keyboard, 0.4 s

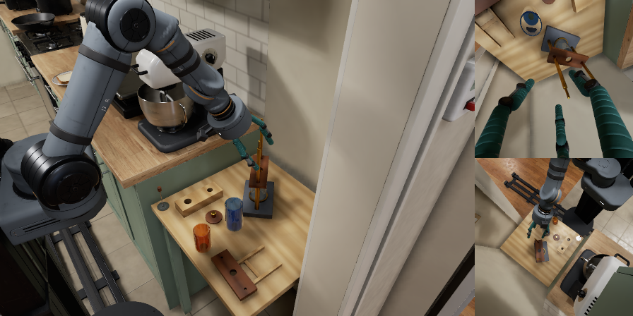R 47 589 770, 43 86 27, -76 18 63, 86. Base. Camera 890, -1 62 78, 100 1 0

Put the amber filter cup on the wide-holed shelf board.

> a46 f32 s49 i9 e10 j9
